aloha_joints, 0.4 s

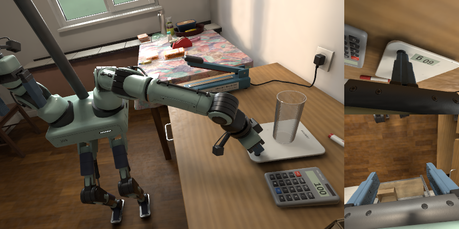R joints -54 23 -7 70 -18 94 45, 294 48 318, 0 0 -100, 0 100 0, 94. L joints 12 57 -72 48 30 55 47, 362 669 38, -7 49 -87, -99 -15 0, 0. Torso joints 232. Camera 774 439 525, -82 -2 -57, 11 98 -18
[0.215, 0.997, -1.256, 0.845, 0.528, 0.962, 0.826, 0.00, -0.938, 0.404, -0.129, 1.228, -0.316, 1.644, 0.783, 1.00, 0.232]

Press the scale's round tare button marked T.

[0.221, 1.001, -1.252, 0.839, 0.528, 0.961, 0.828, 0.00, -0.938, 0.408, -0.129, 1.223, -0.316, 1.646, 0.783, 1.00, 0.232]
